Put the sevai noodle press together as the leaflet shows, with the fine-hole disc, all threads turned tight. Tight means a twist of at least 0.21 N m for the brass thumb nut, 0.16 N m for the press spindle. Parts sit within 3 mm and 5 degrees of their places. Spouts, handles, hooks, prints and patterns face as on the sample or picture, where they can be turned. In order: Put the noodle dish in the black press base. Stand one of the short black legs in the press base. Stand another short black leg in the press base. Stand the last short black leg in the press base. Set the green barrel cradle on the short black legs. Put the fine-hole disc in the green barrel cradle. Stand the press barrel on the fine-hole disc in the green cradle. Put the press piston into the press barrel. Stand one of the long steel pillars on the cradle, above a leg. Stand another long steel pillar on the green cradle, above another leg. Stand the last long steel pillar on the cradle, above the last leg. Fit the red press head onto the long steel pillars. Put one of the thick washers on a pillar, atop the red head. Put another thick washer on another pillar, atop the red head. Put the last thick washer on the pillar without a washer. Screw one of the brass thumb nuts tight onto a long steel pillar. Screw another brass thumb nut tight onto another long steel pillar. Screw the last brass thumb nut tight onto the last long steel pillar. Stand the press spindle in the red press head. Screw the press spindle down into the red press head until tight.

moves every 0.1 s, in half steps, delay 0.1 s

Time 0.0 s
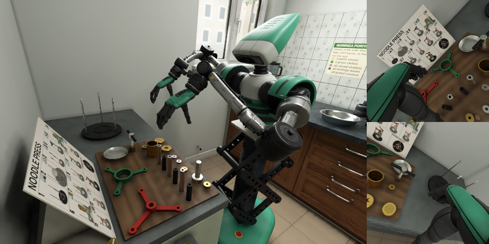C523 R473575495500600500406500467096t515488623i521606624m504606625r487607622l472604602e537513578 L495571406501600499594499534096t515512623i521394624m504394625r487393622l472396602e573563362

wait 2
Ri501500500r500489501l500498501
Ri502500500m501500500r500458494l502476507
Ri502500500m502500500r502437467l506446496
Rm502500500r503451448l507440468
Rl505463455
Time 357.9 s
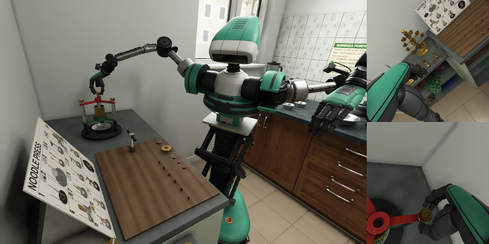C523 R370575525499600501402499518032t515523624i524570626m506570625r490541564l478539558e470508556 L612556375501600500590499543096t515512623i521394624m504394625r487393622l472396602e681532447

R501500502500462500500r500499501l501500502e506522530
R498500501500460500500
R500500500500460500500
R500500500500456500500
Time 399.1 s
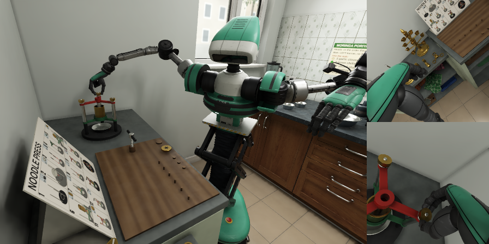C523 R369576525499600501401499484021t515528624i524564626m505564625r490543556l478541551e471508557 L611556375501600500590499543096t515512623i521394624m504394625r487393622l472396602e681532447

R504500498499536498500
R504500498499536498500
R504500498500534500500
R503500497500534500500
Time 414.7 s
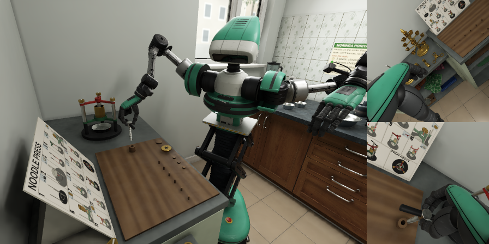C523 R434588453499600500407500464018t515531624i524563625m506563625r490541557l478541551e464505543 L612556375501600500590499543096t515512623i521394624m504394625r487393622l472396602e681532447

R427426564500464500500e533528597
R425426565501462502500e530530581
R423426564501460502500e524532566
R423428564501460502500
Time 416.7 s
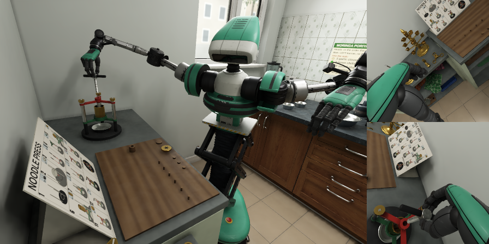C523 R378545503500600500479500402018t515531624i524563625m506564625r490543556l478542551e456522547 L612555375501600500590499543096t515512623i521394624m504394625r487393622l472396602e681532447

hold
R500514500
R499530503
R499536503
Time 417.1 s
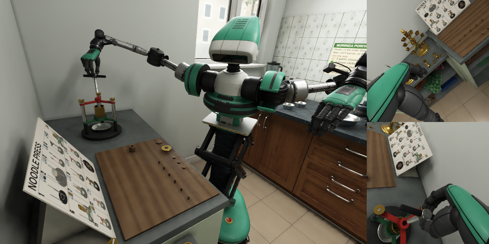C523 R378547502499600501480500402018t515531624i524563625m506564625r490543556l478542551e456523548 L612556375501600500590499543096t515512623i521394624m504394625r487393622l472396602e681532447

R501528502
R502518499
R502510499
R500504500
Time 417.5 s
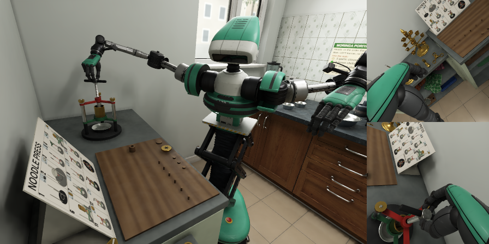C523 R378553503499600501480500402018t515531624i524563625m506564625r490543556l478542551e456526551 L612556375501600500590499543096t515512623i521394624m504394625r487393622l472396602e681532447

R501504502
R501504502
R502506499
R502504499
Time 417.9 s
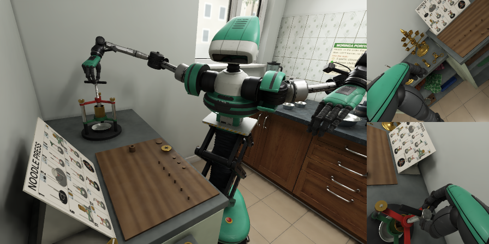C523 R378554503499600501480500402018t515531624i524563625m506564625r490543556l478542551e456527551 L612556375501600500590499543096t515512623i521394624m504394625r487393622l472396602e681532447

hold
hold
hold
hold
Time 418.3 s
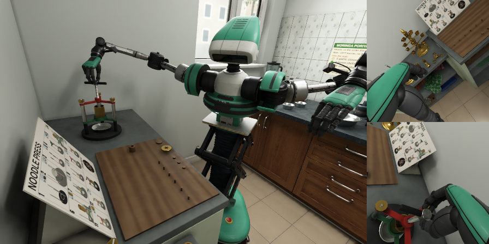C523 R378555503499600501480500402018t515531624i524563625m506564625r490543556l478542551e456528551 L612556375501600500590499543096t515512623i521394624m504394625r487393622l472396602e681532447

hold
R503498501
hold
hold
hold
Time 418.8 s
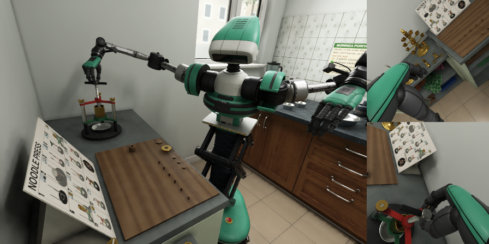C523 R378555503499600501480500402018t515531624i524563625m506564625r490543556l478542551e456528552 L612556375501600500590499543096t515512623i521394624m504394625r487393622l472396602e681532447

R501508502
R501516502500502500500
R501516502500516500500
R501504502500528500500e511528530
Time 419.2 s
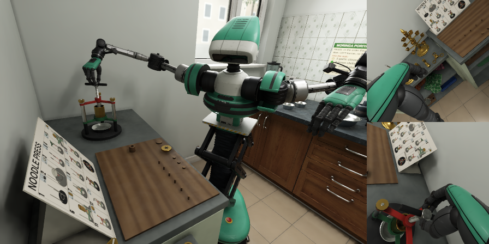C523 R378558503499600501478500402018t515531624i524564625m506564625r490543556l478542551e456530553 L612556375501600500590499543096t515512623i521394624m504394625r487393622l472396602e681532447

R501500502500536500500
R500500500500538500500e514516529
R502500499500540500500
R500500500502544499500
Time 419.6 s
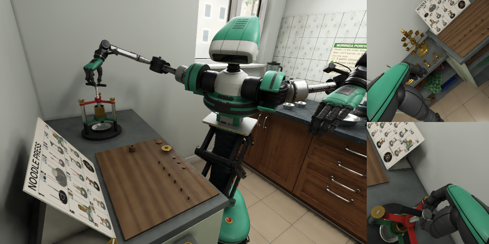C523 R378558503499600500452500412018t514531624i524563625m506564625r490543556l478542551e459534560 L612556375501600500590499543096t515512623i521394624m504394625r487393622l472396602e681532447

R500500500502568499500
R503500501500596500500
R503502501498614501500e546404506
R502504499498610501500t502514496i499492498m500492497
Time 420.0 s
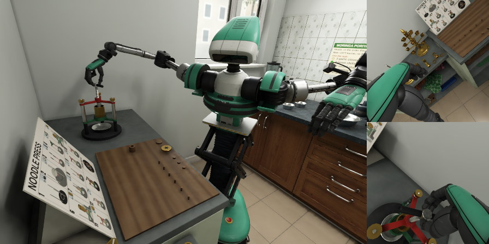C523 R378558503499600500411500454018t514531624i524564625m506564625r490543556l478542551e467521564 L612556375501600500590499543096t515512623i521394624m504394625r487393622l472396602e681532447

R502502499500574500500t501504499i500497499m500497499
R500502500500534500500t500499500i499500500m499500500
Rt500498500i499501500m500501500
Rt500498500i500502500m500501500
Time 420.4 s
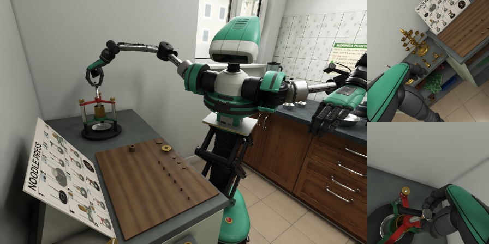C523 R378558503499600500401499486021t514529624i523565625m506566625r490543556l478542551e469513561 L612556375501600500590499543096t515512623i521394624m504394625r487393622l472396602e681532447

Rt500498500i500502500m500502500
Rt500495500i500505500m500505500r500499501l500499501
Rt501495500i500505500m500505500r500497503l500500503
Rr500498506l500499504
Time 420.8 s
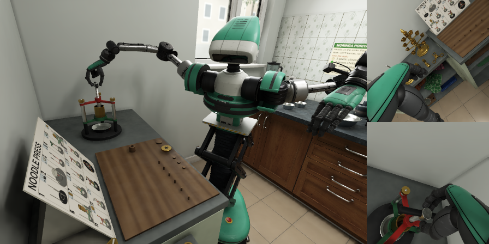C523 R378558503499600500401499485029t514526624i524569625m506569625r490542557l478541552e469513561 L612556375501600500590499543096t515512623i521394624m504394625r487393622l472396602e681532447

Rt501498500i500501500m500501500r500499504l501497504
R499500498r500500503l501498504
Rr500500502l501499503
Rr500500502
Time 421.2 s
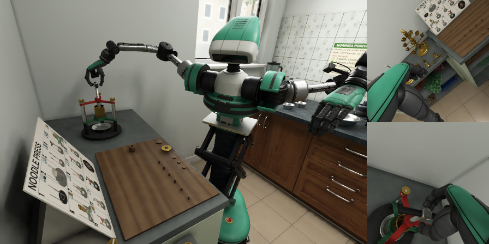C523 R378558503499600500401499485033t515523624i524571625m506572625r490540562l479539557e469513560 L612556375501600500590499543096t515512623i521394624m504394625r487393622l472396602e681532447

R500500500500502500500r500500502l500500502
Rr500500502
Rr500500502
R500486500
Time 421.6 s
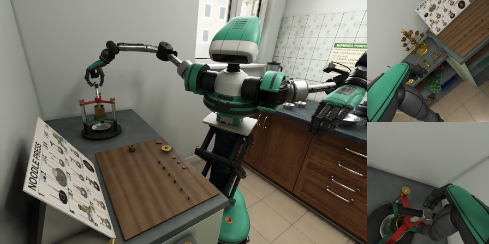C523 R378558503499600500401499486034t515523624i524571625m506572625r490540565l478539559e469513560 L612556375501600500590499543096t515512623i521394624m504394625r487393622l472396602e681532447

R500466500r500500501
R500450500500498500500t500503501i500495500m500495500
R500446500500496500500e502486490
R496456502500488500500t500504500i500495500m500495500
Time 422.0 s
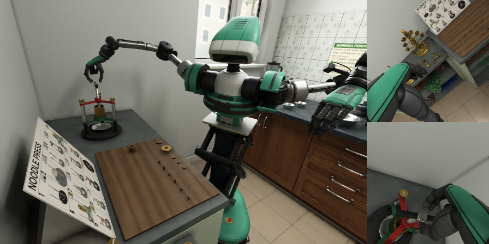C523 R378550503499600500401499485028t515525625i524567625m506568625r490540566l478539559e469512559 L612556375501600500590499543096t515512623i521394624m504394625r487393622l472396602e681532447

R493474503500478500500t500505500i500495500m500495500
R489494505500470500500t500505500i500495500m500495500
R485502504500466500500t500504500i500495500m500495500
R485504504500462500500t500505500i500495500m500495500
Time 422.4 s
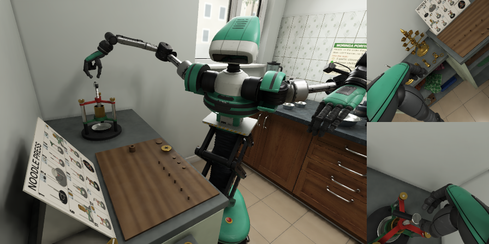C523 R376547504499600500405499470018t515530625i524562625m506563625r490540566l478539559e468514560 L612556375501600500590499543096t515512623i521394624m504394625r487393622l472396602e681532447

R485504504500460500500t500505500i500495500m500495500
R486502504500460500500t500505500i500495500m500495500
R486500504500462500500t500505500i500495500m500495500
R486502504500462500500t500505500i500494500m500495500
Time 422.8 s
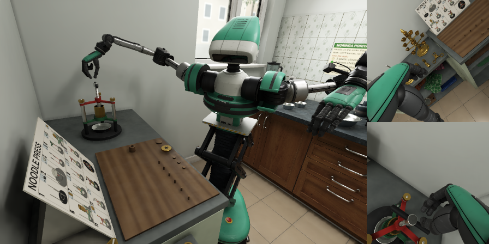C523 R373548504500600500418500443005t515536625i524555626m506556626r490540566l478539559e462523559 L612556375501600500590499543096t515512623i521394624m504394625r487393622l472396602e681532447

R485504504500462500500t500505500i500495500m500495500
R485504504500460500500t500505500
R485502504500460500500t500505499i499496499m500497499
R486502504500460500500t501514495i498493497m499493496r500500498l500500498
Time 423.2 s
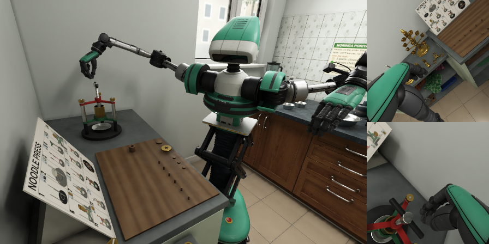C523 R370549505500600501436500423000t515541625i524551626m506551626r490540566l478539559e458525553 L612556375501600500590499543096t515512623i521394624m504394625r487393622l472396602e681532447

R486500504500462500500t502520492i497490496m499490495r500500497l501500497
R486502504500464500500t502515494i498493497m499493496r500500497l501501497
R486502504501466502500t501506498i499497499m500497499r500500497l501501497
R490512502501472502500t500502499i500499499m500499499r500500497
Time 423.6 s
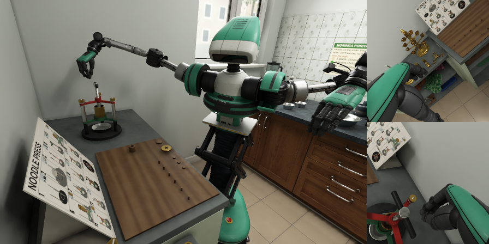C523 R368549506500600501458500409000t515543624i524550625m506549625r490540562l479540556e454522542 L612556375501600500590499543096t515512623i521394624m504394625r487393622l472396602e681532447

R494528501500480500500t500501499m500499500l500500498
R496542502500490500500t500502499m500499500r500501499
R498546501t500503499
R509536516m500499499
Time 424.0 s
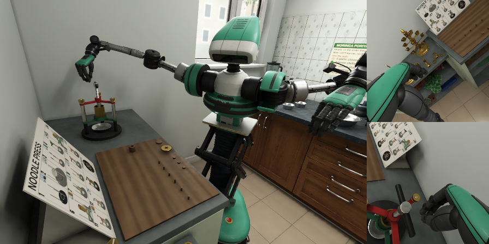C523 R367556505499600501466500406000t515542624i524550625m506550625r490541560l479540554e452525539 L612556375501600500590499543096t515512623i521394624m504394625r487393622l472396602e681532447

R526524541l500500501
R543512549e517572591
R554506535e508612570
R560502518i499496499m500498499e501630537
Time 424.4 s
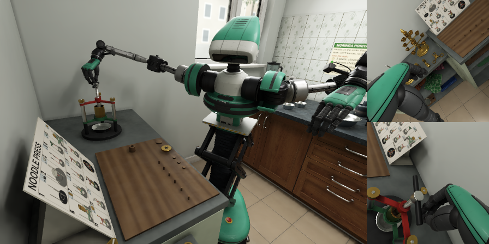C523 R374560513499600500466500406000t515542624i524551625m506550625r490541560l479540555e455539555 L612555375501600500590499543096t515512623i521394624m504394625r487393622l472396602e681532447

R565500498t502514494i497492497m500493496e498620505
R567500484t503525489i496488495m499488494r499501499l500500499e503596497
R561498461t504528486i496487493m499487492r499501498l500501498e500562489
R546500445i496486494r500501497e502530495
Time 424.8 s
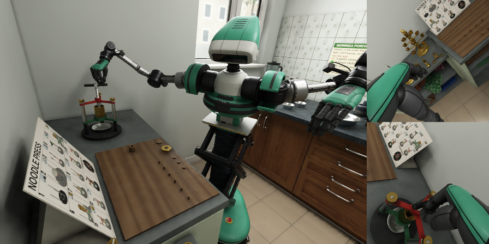C523 R386560509499600500466500406000t515545623i523550625m507548624r490542559l478540554e456560555 L612556375501600500590499543096t515512623i521394624m504394625r487393622l472396602e681532447

R524500433i496486494l501501498
R501502428i495487494m500490494r500501498l500501498
R476502430499498498500t501510495i495494497m500499500r500501498l500501498
R458506442t500499500i497499500m500505504r500501498l500501498
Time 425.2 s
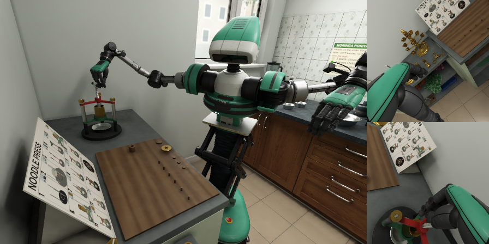C523 R388560496500600501467501406000t516555619i525546624m505541619r490543557l478542551e455553555 L612556375501600500590499543096t515512623i521394624m504394625r487393622l472396602e681532447

R440506467499500498500t499491503i499503501m501508505r500501498l500501498e504354489
R430504489499502498500t499491503r499500500l501500500
R424502506t498491502i500500499m500508505r500499502l501499502
R428504525i501500500m500509506r500499504l501498504
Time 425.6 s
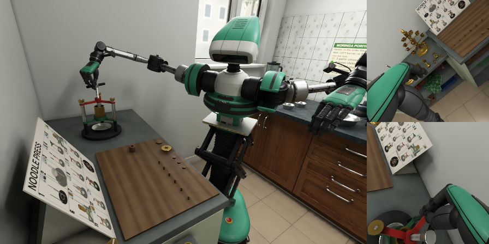C523 R375561493501600502466502406000t515552620i525549625m505540619r490543556l478542551e454529548 L612556375501600500590499543096t515512623i521394624m504394625r487393622l472396602e681532447

R442504547t497493501i501500500m499509506r500499504
R461502562l500499502
R486498574t497493501i501501500
R509498572t496493502l500500501
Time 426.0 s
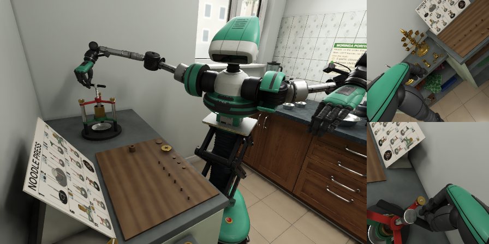C523 R367561503501600501467501406000t515551619i525548625m505539619r490542560l478540554e452528541 L612556375501600500590499543096t515512623i521394624m504394625r487393622l472396602e681532447

R529498564t496493502i502502501m498510507
R543498549t497496501i501501500m499509506e521576578
R558496528t499506497i498495498m499504503
R566494511501500502500t501515493i496491497m499501501r500500499l501500499
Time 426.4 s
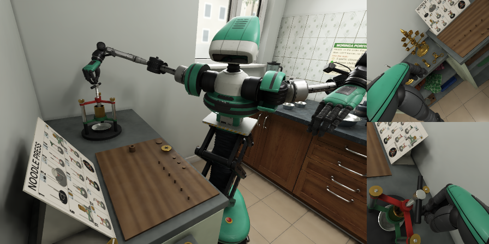C523 R375561514501600500466501406000t515551619i526546624m505539619r490542560l478540555e455541555 L612555375501600500590499543096t515512623i521394624m504394625r487393622l472396602e682532447

R569496488501500502500t501517492i496492496m499499500r500501498l501501498
R566498472i496493496r500501497
R556498452t502513493l500501498
R539500438m499499499r500501498
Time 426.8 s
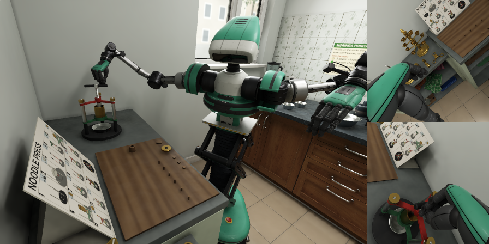C523 R387561508500600500466500406000t517554618i525546624m505539620r490543558l479541552e456561554 L612556375501600500590499543096t515512623i521394624m504394625r487393622l472396602e682532447

R513500429i495491496l500500499
R491502428t501513493l500500499
R468504435i495492496
R451506451499500498500t500506498i496495498m500502501e499360503
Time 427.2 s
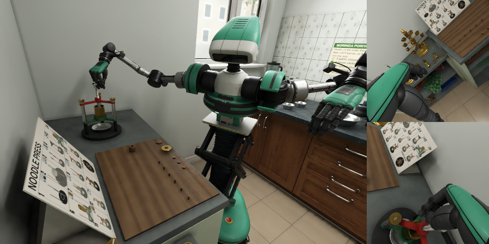C523 R387561494501600501467501406000t517555618i526546624m505540619r490543556l478542551e455552555 L612556375501600500590499543096t515512623i521394624m504394625r487393622l472396602e682532447

R434506478t501514493i494491495m500498499
R424504496
R425504517m500498499
R433502536i498489495
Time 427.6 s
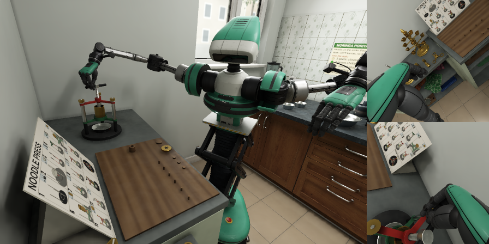C523 R373562493501600502467502406000t513557618i521547624m505539619r490543556l478542551e454528547 L612556375501600500590499543096t515512623i521394624m504394625r487393622l472396602e682532447

R451502554t504511494r500500499
R472500566t501503498i499493498m500502501r499501498l500501498
R497498573t499495502i499499500m500506503
R518498573t498489505i499501501m500508504r500501498
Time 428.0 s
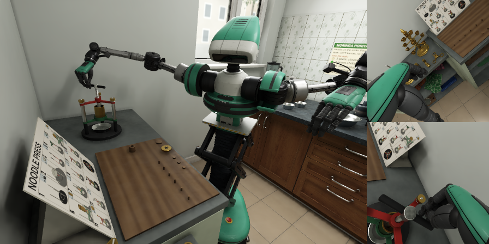C523 R367562505500600501466501406000t516555619i526547625m505541620r490544555l478543550e452528543 L612556375501600500590499543096t515512623i521394624m504394625r487393622l472396602e682532447

R532498554t498490504m500508504r500499501l501499502
R537498534t498491504i499499499r500498503l501498503
R537496521r500498504l501498504
R540496511t497491503i500500499m499509504r500499504l501499503
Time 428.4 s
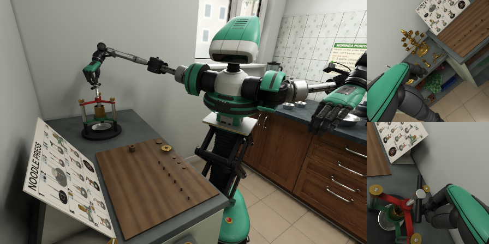C523 R374562514501600500466501406000t516554620i526549625m505542620r490542557l478541552e455539555 L612556375501600500590499543096t515512623i521394624m504394625r487393622l472396602e681532447

R553494497501498502500i500501500m499508504l501500502
R564496486501500502500t497490503
R564498472t497490503l500500501
R555500457i501501501
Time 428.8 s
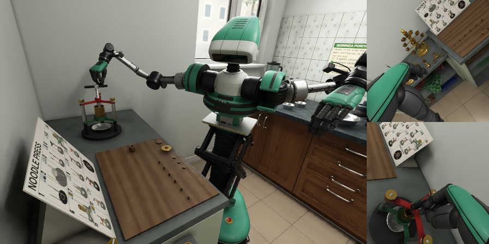C523 R383562511500600500467500406000t516554619i526549624m505542620r490542560l479540554e454559552 L611556375501600500590499543096t515512623i521394624m504394625r487393622l472396602e682532447

R535500439t496490503
R514500431
R489500429t497495502i499498500m499506504r500499501
R472502434t499505498i497494498m499501502r500499500
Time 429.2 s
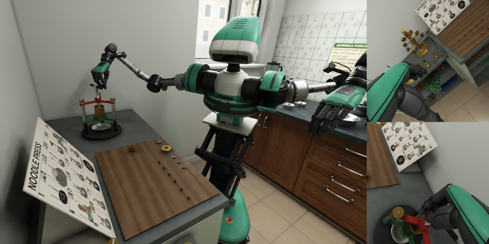C523 R388562498500600501467501406000t516554619i527549625m505542620r490542560l478540555e454562550 L612556375501600500590499543096t515512623i521394624m504394625r487393622l472396602e681532447

R461502456t501514492i495489494m499497498r500500498l501500499
R458502479t502515492i495489494m500497498l501501498
R457500490t501512494i495492496m500498499r500501497
R449498493t500513493i495492496l500501498
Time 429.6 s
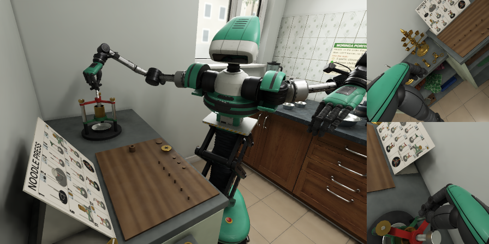C523 R381563492501600501466501406000t517556619i526546624m506541619r490542558l479541553e451553547 L612556375501600500590499543096t515512623i521394624m504394625r487393622l472396602e682532447

R439500505t500510494i496493497m499499499r500501497l500500498
R439500515t499502499i497496499m499503501l500501498
R452500525t499493503i499500500m499507503r500501498l500501498
R472496525t500487506i500501501m500508505r500501498
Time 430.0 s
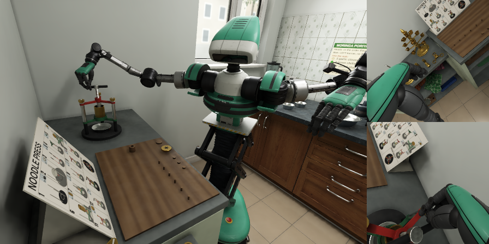C523 R370563494501600501467501406000t515556619i526548625m504542620r490543555l478542550e447551534 L612556375501600500590499543096t515512623i521394624m504394625r487393622l472396602e681532447

R486496517t499488505r500500501l500499501
R496498506r500499503l501499503
Rr500499504l501499503
Rt497489504i500501500m500508503r500499504l501499503
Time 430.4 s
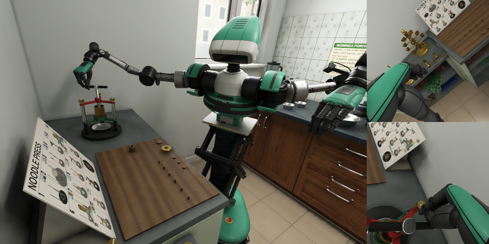C523 R368563496501600501467501406000t516554620i527549625m505543621r490542557l478541552e447549532 L612556375501600500590499543096t515512623i521394624m504394625r487393622l472396602e682532447

Rt497490503i500499499m500506503
Rt497489504i500501500m500508504
Rt497489504m500507504l500500501
R496500511t496489503
R490500522i501501501
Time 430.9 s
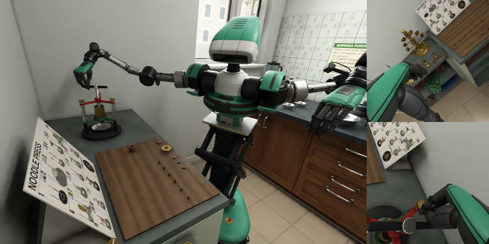C523 R368563496501600501467501406000t516554620i527549625m505543620r490541560l479540554e447549532 L612556375501600500590499543096t515512623i521394624m504394625r487393622l472396602e682532447

R488500529i501499500m499506504
R492500527
R495500519
Rt496490503i501500500
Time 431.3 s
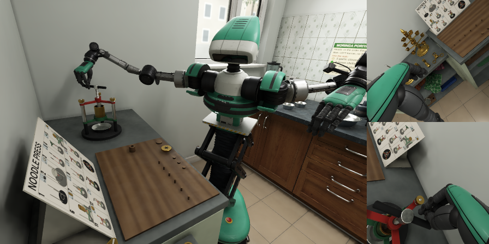C523 R367563502501600501467501406000t516553619i527548625m505543620r490541560l478540555e447547532 L612556375501600500590499543096t515512623i521394624m504394625r487393622l472396602e682532447

R501498502
Ri501501500
Rt495490503
hold
R501500502i502501501
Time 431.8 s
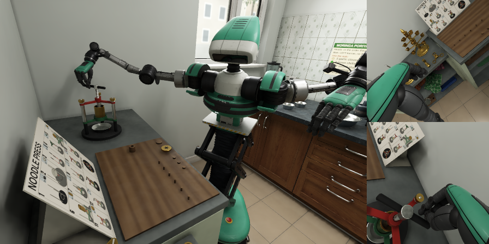C523 R366563502501600501467501406000t516552619i527548625m505543620r490541560l478540555e447547532 L612556375501600500590499543096t515512623i521394624m504394625r487393622l472396602e682532447

R500500511
R502500521
R502498525
R503498523i502501500
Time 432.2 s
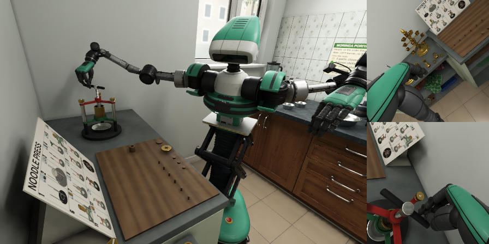C523 R367563505501600501467501406000t516552619i527549625m505543620r490541560l478540555e447547534 L612556375501600500590499543096t515512623i521394624m504394625r487393622l472396602e682532447

R502498514
hold
hold
R499500487
R497496473t495491502
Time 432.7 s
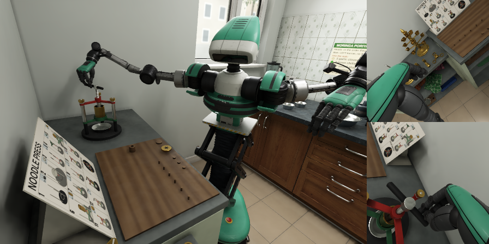C523 R367563507501600501467501406000t516552619i528550625m504544621r490542560l478540555e447547535 L612556375501600500590499543096t515512623i521394624m504394625r487393622l472396602e682532447

R496476471i501501500m499507503
R499452483t495491503m499507504
R505426502t495484504i502507502m499514505r500499501l501499501
R515412520t494471505i503519504m498526506r500498503l500500502
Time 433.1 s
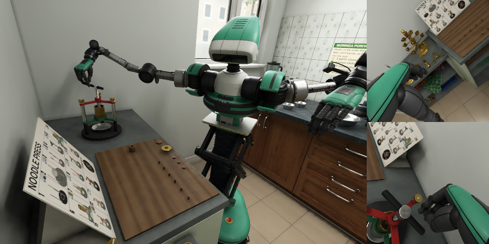C523 R366557502501600501467501406000t516550619i529551626m504544621r490541561l478540555e447540529 L611556375501600500590499543096t515512623i521394624m504394625r487393622l472396602e681532447

R529414546t495465503i501526503m499532504r500498504l500500502
R540428568t499474501i499518500m500519500l500500502
R547444584t501487500i497512499m502513499r500500502l500500502
R549454588t502496500i497503497
